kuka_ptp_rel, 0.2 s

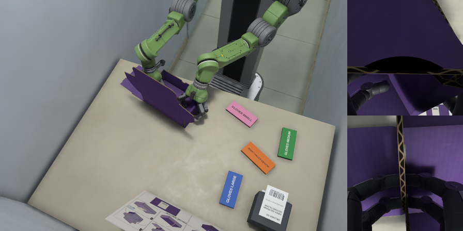R joints -3 -5 59 48 43 -121 -39, 552 -166 13, 8 4 -100, 11 99 5, 0, tips 18 -9 131, 18 4 130, -18 8 130, -18 -7 130. L joints -20 -16 58 62 19 -89 -50, 582 50 28, 50 -5 -87, 10 100 0, 49, tips 18 30 130, 18 -35 132, -18 -30 131, -18 30 130. Torso joints 685. Base. Camera 1049 354 1080, -35 -30 -88, -54 84 -7

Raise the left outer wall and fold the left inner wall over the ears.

L: PTP_REL {A1 0.02, A2 -0.08, A3 -0.01, A4 0.05, A5 -0.02, A6 0.06, A7 -0.03}
L: GRIP(45.5)
L: SET_index({index_x 0.0, index_y 1.1, index_z 0.3})
